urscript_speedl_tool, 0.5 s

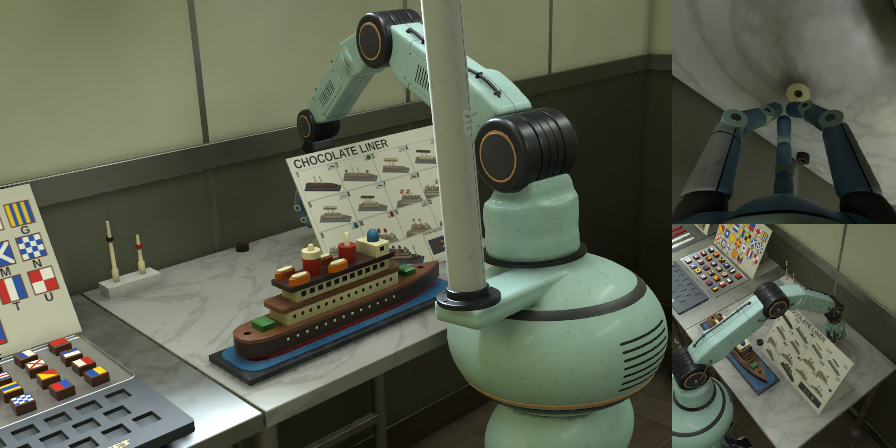R -83 558 1798, -10 97 20, -58 11 -80, 6, tips 0 -11 146, 10 6 147, -10 6 147. Base. Camera 1430, -2 30 95, 100 6 0

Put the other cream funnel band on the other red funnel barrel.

speedl(in_tool([0.025, 0.017, 0.001, -0.21, 0.37, 0.00]), a=5)
rq_move(173)
set_thumb([0.000, -0.028, 0.000])
set_index([0.024, 0.014, 0.000])
set_middle([-0.024, 0.014, 0.000])
set_base([0.000, 0.000, 0.000])
